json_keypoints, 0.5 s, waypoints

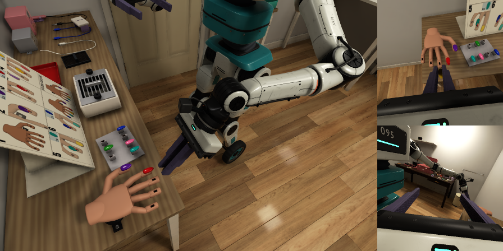R 394 -65 308, -20 97 -13, 97 21 9, 128. L 641 372 105, 62 -12 -78, -17 -99 2, 13. Base. Camera 758 604 598, -40 -49 -77, -80 60 3
{"right": {"points": [417.9, -181.1, 323.0, 321.6, -80.4, 301.2, 465.6, -48.7, 314.6]}, "left": {"points": [566.4, 386.0, 198.6, 638.0, 355.2, 105.7, 643.6, 388.2, 105.2]}, "base": [0.0, 0.0, 0.000]}

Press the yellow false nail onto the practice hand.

{"right": {"points": [417.8, -181.1, 323.2, 321.6, -80.4, 301.4, 465.5, -48.7, 314.8]}, "left": {"points": [596.8, 380.9, 191.2, 669.4, 356.8, 98.3, 672.8, 376.5, 98.0]}}
